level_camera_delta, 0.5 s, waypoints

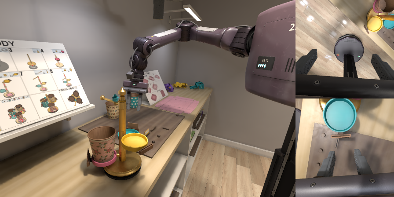R -55 250 667, -7 98 -20, -98 -3 18, 38. L 25 -78 287, 0 100 0, -12 0 99, 110. Base. Camera 443, 1 29 96, 100 -4 0

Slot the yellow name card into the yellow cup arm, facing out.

R569621565482536503500 L500500500500500500500 B500500500
